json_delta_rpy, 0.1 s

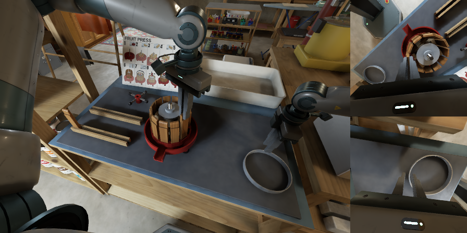R 559 -246 60, 1 0 -100, -100 1 -1, 24. L 480 94 227, 0 0 -100, 51 86 0, 8. Base. Head 17 46. Camera 133 22 582, 66 20 -72, 29 -96 0

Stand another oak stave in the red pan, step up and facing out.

{"left": {"position": {"x": 1.1, "y": 0.5, "z": -2.1}, "grip": 0.00}}
